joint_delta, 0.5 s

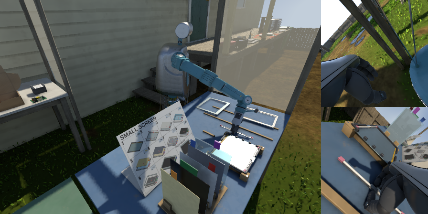R joints 85 50 -116 54 76 -83 135, 459 -577 846, -1 0 -100, -56 -83 0, 11, tips 17 29 107, 17 65 108, 6 43 74. L joints -32 33 -38 81 -88 -22 117, 90 255 566, 0 0 -100, -98 21 0, 40, tips 15 -19 125, 21 -75 125, 4 -75 126. Torso joints 333. Base. Camera 113 -1483 1552, -14 85 -50, 99 14 -4

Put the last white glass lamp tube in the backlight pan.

R499500500500501501500491t500505500i500492500m500500500 L500500500501501500499501t500500499i500500500m500500499 B500500500
